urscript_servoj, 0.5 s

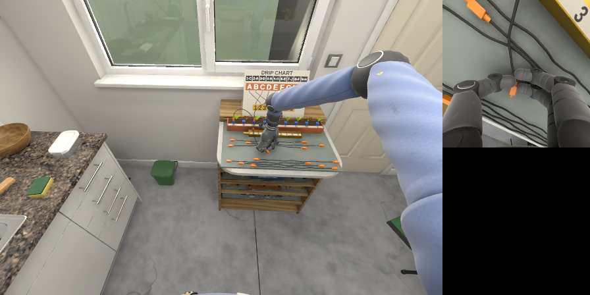R joints 91 19 -138 65 -45 19 -160, 927 -258 854, 0 0 -100, 55 -84 0, 0, tips 0 -12 158, 15 6 158, -15 11 160. Torso joints 896. Base. Camera 140 -4 1712, 68 2 -73, 2 -100 0
servoj([1.5895, 0.3399, -2.4133, 1.1359, -0.7854, 0.3296, -2.7916])
rq_move(255)
set_thumb([0.000, -0.012, 0.158])
set_index([0.015, 0.006, 0.158])
set_middle([-0.015, 0.011, 0.160])
set_torso([0.896])
set_base([0.000, 0.000, 0.0000])

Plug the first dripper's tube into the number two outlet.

servoj([1.6019, 0.3446, -2.4116, 1.1493, -0.7909, 0.3295, -2.7890])
set_thumb([0.000, -0.003, 0.153])
set_index([0.015, 0.002, 0.155])
set_middle([-0.015, 0.002, 0.156])
set_base([0.000, 0.000, -0.0003])
